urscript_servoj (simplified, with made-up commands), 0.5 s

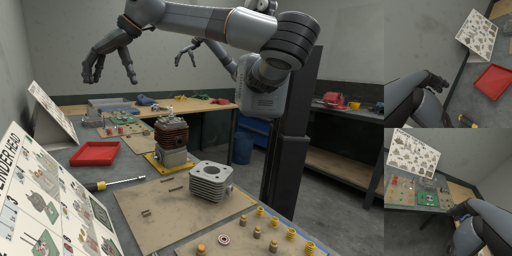R joints -9 79 51 122 88 -98 22, 423 -454 365, 0 0 -100, 100 0 0, 96, tips 17 -13 122, 29 106 123, 6 107 125, -18 107 121. L joints 22 103 -2 118 90 -70 36, 539 372 326, 0 0 -100, -100 0 0, 96, tips 17 13 122, 29 -106 123, 6 -107 125, -18 -107 121. Torso joints 670. Base. Camera 269 968 379, 6 -95 -29, -100 -8 4
right: servoj([-0.1572, 1.3825, 0.8968, 2.1284, 1.5362, -1.7064, 0.3809])
right: rq_move(0)
right: set_thumb([0.017, -0.013, 0.122])
right: set_index([0.029, 0.106, 0.123])
right: set_middle([0.006, 0.107, 0.125])
right: set_ring([-0.018, 0.107, 0.121])
left: servoj([0.3848, 1.7984, -0.0304, 2.0561, 1.5785, -1.2230, 0.6207])
left: rq_move(0)
left: set_thumb([0.017, 0.013, 0.122])
left: set_index([0.029, -0.106, 0.123])
left: set_middle([0.006, -0.107, 0.125])
left: set_ring([-0.018, -0.107, 0.121])
set_torso([0.670])
set_base([0.000, 0.000, 0.0000])

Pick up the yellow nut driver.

right: servoj([-0.1576, 1.3812, 0.8968, 2.1305, 1.5348, -1.7058, 0.3815])
left: servoj([0.3663, 1.8048, -0.0149, 2.0563, 1.5825, -1.2172, 0.6195])
set_base([0.006, 0.001, 0.3227])
